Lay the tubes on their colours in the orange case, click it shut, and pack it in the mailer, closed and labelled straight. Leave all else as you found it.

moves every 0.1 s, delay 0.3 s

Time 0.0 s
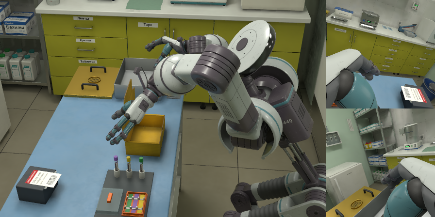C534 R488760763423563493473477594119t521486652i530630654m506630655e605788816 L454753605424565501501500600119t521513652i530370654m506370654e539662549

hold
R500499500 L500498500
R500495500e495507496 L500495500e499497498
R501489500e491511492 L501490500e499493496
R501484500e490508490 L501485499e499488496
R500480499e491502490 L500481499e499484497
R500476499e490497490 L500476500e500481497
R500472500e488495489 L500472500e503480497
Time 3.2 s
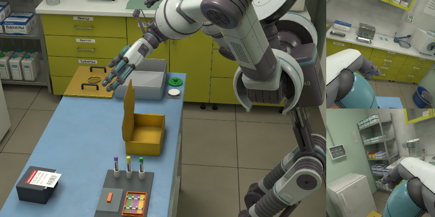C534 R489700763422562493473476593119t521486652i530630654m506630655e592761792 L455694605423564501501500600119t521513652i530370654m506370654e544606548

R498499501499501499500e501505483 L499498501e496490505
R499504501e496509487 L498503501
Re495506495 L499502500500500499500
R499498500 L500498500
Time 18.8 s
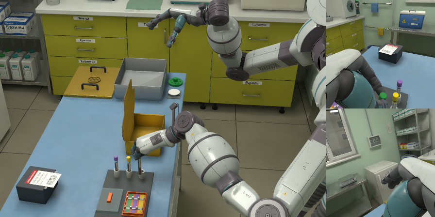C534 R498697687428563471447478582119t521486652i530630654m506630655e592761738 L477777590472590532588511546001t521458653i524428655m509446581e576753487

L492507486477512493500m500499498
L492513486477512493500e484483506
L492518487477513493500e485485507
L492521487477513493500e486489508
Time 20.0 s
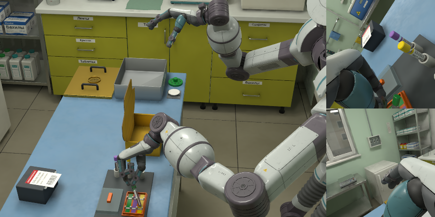C534 R498697687428563471447478582119t521486652i530630654m506630655e592761738 L470794571494589455600502490000t522451651i525434653m509445581e560738495

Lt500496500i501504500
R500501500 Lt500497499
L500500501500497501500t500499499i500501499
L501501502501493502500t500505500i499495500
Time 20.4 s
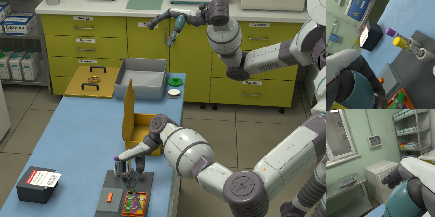C534 R498697687428563471447478582119t521486652i530630654m506630655e592761738 L469795571494589454599502490000t521451653i525433655m509446593e560738496

L502502503501489503500t500511500i498488500
L502503504501486504500t500512500i498487500
L502502505501485504500t500509500
L501502505501484504500
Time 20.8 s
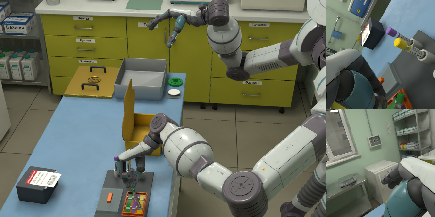C534 R498697687428563471447478582119t521486652i530630654m506630655e592761738 L470795572496589455600505501001t521458653i524426655m509446593e560740498

L502502505501484504500
L502503504500484504500e493507518
L502503503500486504500
L501501503500489504500
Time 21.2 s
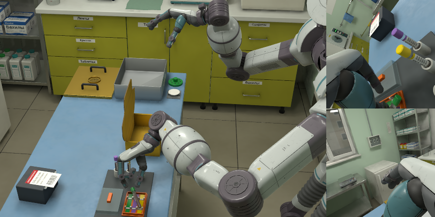C534 R498697687428563471447478582119t521486652i530630654m506630655e592761738 L471796574501590457597510524010t521464653i523420655m509446593e557744505

L501502502500493502500
hold
hold
hold
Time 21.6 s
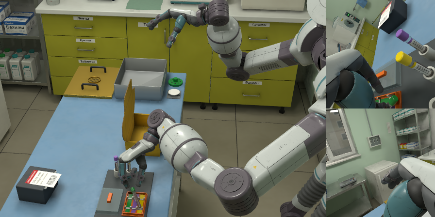C534 R498697687428563471447478582119t521486652i530630654m506630655e592761738 L472797575503590457592514536011t521464653i523420655m509446593e556747510

hold
L500506500
L500513501501500500500
L501517501502500501500
L500515500
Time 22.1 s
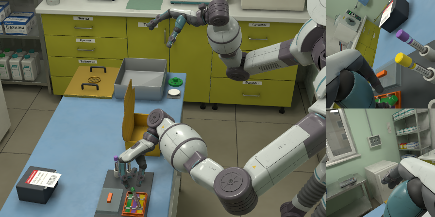C534 R498697687428563471447478582119t521486652i530630654m506630655e592761738 L472797575503590457592514537011t521464653i523420655m509446593e556747510

L500510499
L500504500500501500500
hold
hold
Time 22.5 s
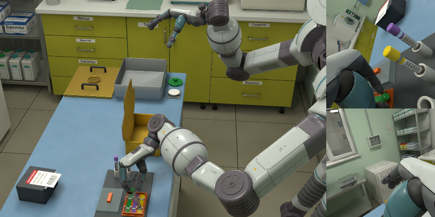C534 R498697687428563471447478582119t521486652i530630654m506630655e592761738 L472804575503591459592514537011t521464653i523420655m509446593e557750511

Lt500498500i500502500
Lt500495500i500505500
hold
Lt500495500i501505500
Lt500496500i501505500
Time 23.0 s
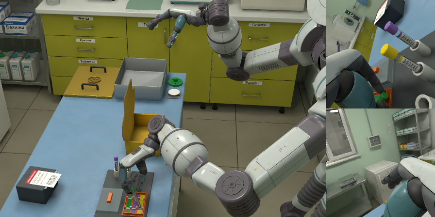C534 R498697687428563471447478582119t521486652i530630654m506630655e592761738 L472804575502591458592514536008t521462653i523422655m509446593e557750510

Lt500496500i501505500
Lt500498499i500503499
Lt501494498i501506498m500500497
Lt501490496i501510496m500501496
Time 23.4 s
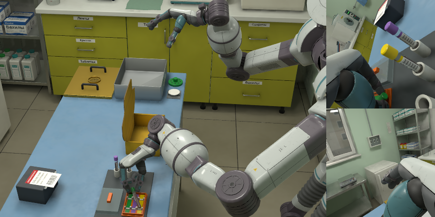C534 R498697687428563471447478582119t521486652i530630654m506630655e592761738 L472804575502591458592514536002t521458653i524426655m509446593e557750510

Lt501489496i502511496
Lt501489497i502511497m500500496
Lm500500496
Lm500500496
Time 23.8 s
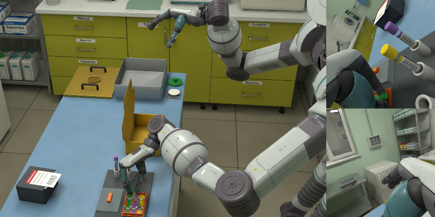C534 R498697687428563471447478582119t521486652i530630654m506630655e592761738 L472804575502591458592514536000t521458653i524427654m509447590e557750510

Lm500500496
hold
L500498500i501511496m500500496
L500490500
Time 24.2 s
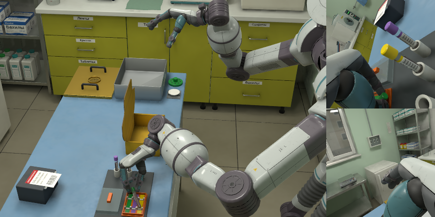C534 R498697687428563471447478582119t521486652i530630654m506630655e592761738 L472804575502591458592514536000t522457653i524427655m509447585e557750510

L500483499501502500500m500499497e498490493
L499484497503507498500
L499491494505511497500
L498496492506514496500m500499498
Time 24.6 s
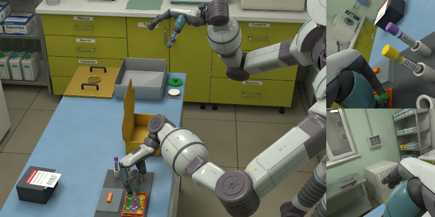C534 R498697687428563471447478582119t521486652i530630654m506630655e592761738 L472801575502591459592514536000t521458653i524428655m509446581e557748509

L498497492506515497500
L498498492506515497500
L498499493506515497500
L498498493507515496500
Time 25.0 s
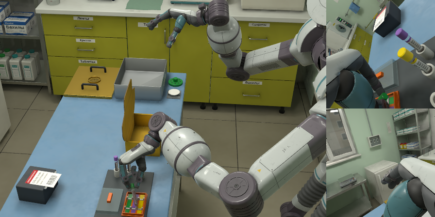C534 R498697687428563470447478582119t521486652i530630654m506630655e592761738 L471797573500593464597508521001t521458653i524428655m509445579e560744500

L498499493507515496500e512489477
L498499493506512497500
L498499494504509498500
L499500498503506499500
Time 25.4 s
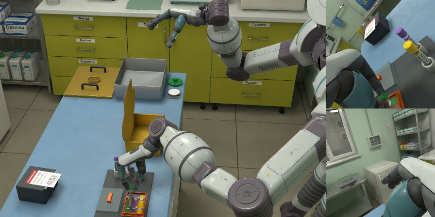C534 R498697688428563470447478582119t521486652i530630654m506630655e592761738 L470797570498596473600502498001t521458653i524428655m509444578e566741491

hold
hold
L500500500
hold
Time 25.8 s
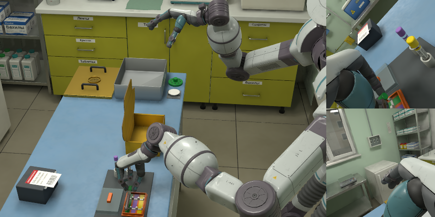C534 R498697687428563471447478582119t521486652i530630654m506630655e592761738 L469797569497597477599500489001t521458653i524428655m509444578e568739487

L500503499
L500507499
L500509500
L500508500
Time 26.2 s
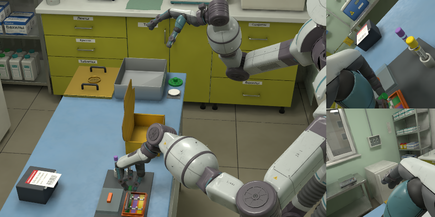C534 R498697687428563471447478582119t521486652i530630654m506630655e592761738 L469797569497597478599501489001t521458653i524428655m509444578e568739487

L500504500
hold
hold
Lt501491498i501508498
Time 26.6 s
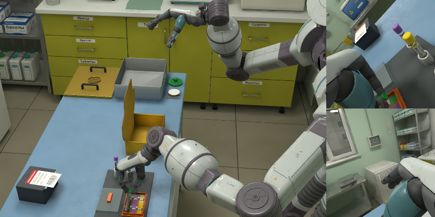C534 R498697687428563471447478582119t521486652i530630654m506630655e592761738 L469800569497597477599501489001t521458653i524428655m509444578e568741487

Lt500497499i500503499
L500499500t500501500i500499500
hold
Lt500501500i500499500
hold
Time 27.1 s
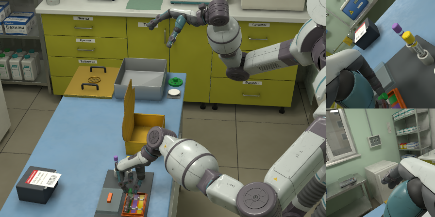C534 R498697687428563471447478582119t521486652i530630654m506630655e592761738 L469800569497597477599500489003t521459653i524427655m509444578e568741487

Lt500503500i499497500
L500498500t500507500i499492500m500501503
L500486501501499500500t501510500i499490500m500501505
L500472502504497501500t500511500i498489500m500503507
L502468506510492503500t500509500i499491500m500500509e503493493
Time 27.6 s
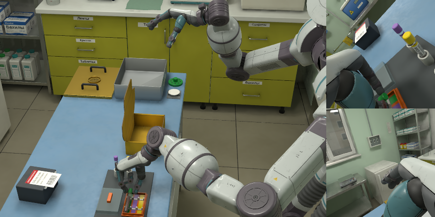C534 R498697687428563471447478582119t521486652i530630654m506630655e592761738 L469800569497597478599501489006t521461653i524424655m509444578e568741487

L504474510517488505500t500505500m500499506e508499492
L505478512521485506500m500500504
L504479513522484506500m500500503
L505481514522485506500m500500503
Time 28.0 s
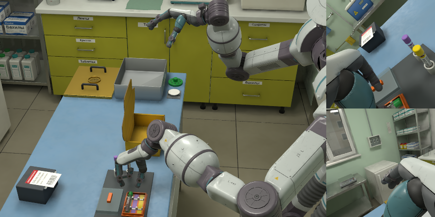C534 R498697688428563471447478582119t521486652i530630654m506630655e592761738 L470788572495599490600505499025t521474653i522411655m509446588e570739485

L505484514522485506500
L505489514522484507500m500499502
L505494514522484507500e513518499
L505498515521484506500
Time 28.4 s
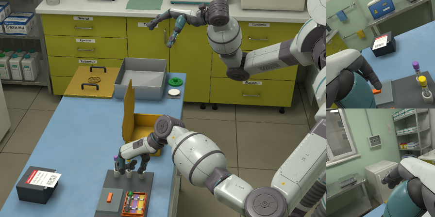C534 R498697687428563470447478582119t521486652i530630654m506630655e593761738 L472780579485597519597510524026t521474653i522410655m509446592e575743482

L505501515521485506500
L505503515521485506500
L505504514520486506500
L504503511515489505500
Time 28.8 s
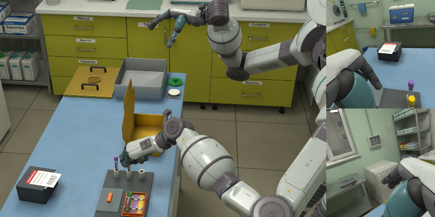C534 R499697687428563471447478582119t521486652i530630654m506630655e592761738 L473778585472587540589508545026t521474653i522410655m509445593e580752483

L503502508510492504500
L501500504506496502500
hold
hold
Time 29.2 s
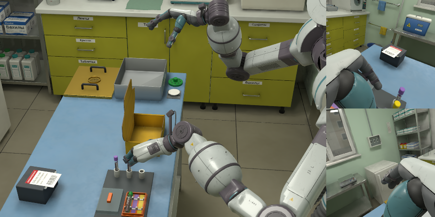C534 R498697687428563471447478582119t521486652i530630654m506630655e592761738 L474778591457572554579501562026t521474653i522410655m509445593e585762486

hold
L496508506t500496500i500504500e496502505
L492514511t500495500i500506500e494506511
L489518515t500495500e493509516
